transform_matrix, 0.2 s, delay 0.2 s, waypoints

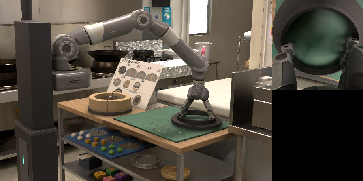R 707 -231 42, -1 0 -100, -46 89 0, 148, tips 0 -81 180, 30 87 180, 0 90 178, -30 87 180. Camera -743 -1751 632, 56 80 -21, 82 -57 1
matrix: -0.888 -0.461 -0.006 0.707 -0.461 0.888 0.002 -0.231 0.004 0.005 -1.000 0.042; gripper: 0.148; thumb: 0.000 -0.081 0.180; index: 0.030 0.087 0.180; middle: 0.000 0.090 0.178; ring: -0.030 0.087 0.180

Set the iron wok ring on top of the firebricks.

matrix: -0.887 -0.461 -0.005 0.705 -0.461 0.887 0.003 -0.225 0.003 0.005 -1.000 0.058; gripper: 0.152; thumb: 0.000 -0.124 0.155; index: 0.030 0.121 0.160; middle: 0.000 0.091 0.178; ring: -0.030 0.122 0.158
